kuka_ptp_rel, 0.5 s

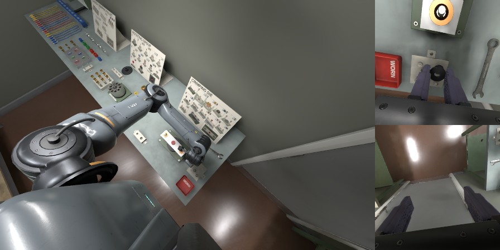R joints 4 136 -4 108 -73 44 112, 355 -504 611, 0 0 -100, 0 100 0, 94. L joints 57 22 -104 104 -70 -37 79, 280 70 115, 0 0 -100, 100 -1 0, 28. Torso joints 684. Base. Head 45 69. Camera 200 39 931, 26 26 -93, 71 -71 0

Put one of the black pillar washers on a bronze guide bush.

R: PTP_REL {A1 0.00, A2 0.06, A3 -0.01, A4 -0.07, A5 -0.03, A6 0.06, A7 -0.08}
L: PTP_REL {A1 8.28, A2 14.45, A3 -3.35, A4 16.36, A5 -0.65, A6 2.67, A7 1.79}
L: GRIP(24.7)
